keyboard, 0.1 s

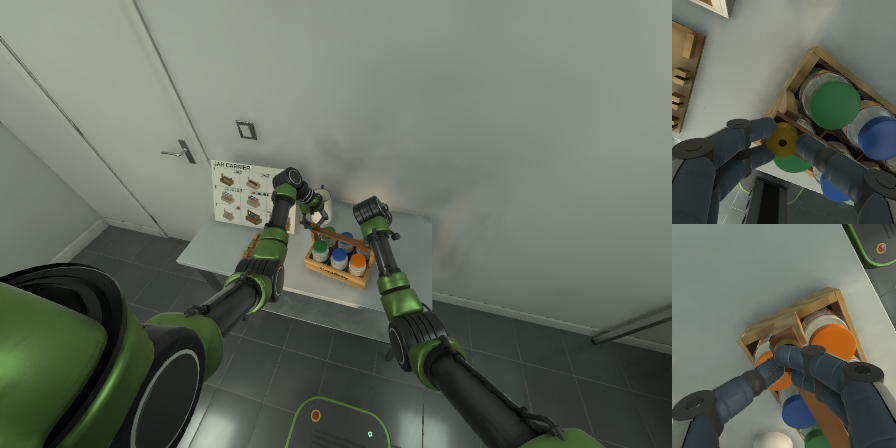R 145 732 537, 0 100 2, -71 1 -70, 0, tips 0 -9 142, 12 2 141, -12 12 145. L -88 740 632, 0 100 0, 100 0 10, 14, tips 0 17 143, 12 -15 146, -12 -14 146. Base. Head 15 49. Camera 935, 0 76 65, 100 0 0

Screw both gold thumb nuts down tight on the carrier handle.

R> z25 thumb 0 -9 2 index 0 7 2 middle 0 8 2 L> z2 thumb 0 2 0 index 0 -2 0 middle 0 -2 0
